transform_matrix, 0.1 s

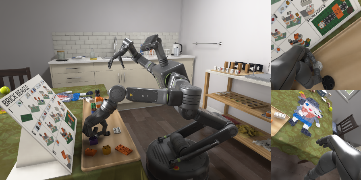R 473 -243 207, 0 0 -100, 100 0 0, 96, tips 15 -12 123, 21 106 124, 4 106 125, -13 107 122, -28 104 102. L 597 521 10, 0 0 -100, -99 -13 0, 8, tips 17 -29 107, 18 -61 109, 6 -44 74, -9 -40 66, -21 -39 60. Base. Camera 507 1195 403, -13 -96 -27, -99 14 -2
right matrix: 0.001 1.000 -0.003 0.473 1.000 -0.001 -0.001 -0.243 -0.001 -0.003 -1.000 0.207; gripper: 0.096; thumb: 0.015 -0.012 0.123; index: 0.021 0.106 0.124; middle: 0.004 0.106 0.125; ring: -0.013 0.107 0.122; little: -0.028 0.104 0.102
left matrix: 0.128 -0.992 0.002 0.597 -0.992 -0.128 -0.002 0.521 0.003 -0.002 -1.000 0.010; gripper: 0.008; thumb: 0.017 -0.029 0.107; index: 0.018 -0.061 0.109; middle: 0.006 -0.044 0.074; ring: -0.009 -0.040 0.066; little: -0.021 -0.039 0.060
base: 0.000 0.000 0.000

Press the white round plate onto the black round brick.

right matrix: 0.001 1.000 -0.003 0.474 1.000 -0.001 -0.002 -0.242 -0.002 -0.003 -1.000 0.206
left matrix: 0.128 -0.992 0.001 0.597 -0.992 -0.128 -0.002 0.521 0.002 0.000 -1.000 0.009; gripper: 0.000; thumb: 0.018 -0.038 0.103; index: 0.020 -0.052 0.103; middle: 0.006 -0.044 0.071; ring: -0.009 -0.040 0.063; little: -0.021 -0.039 0.057
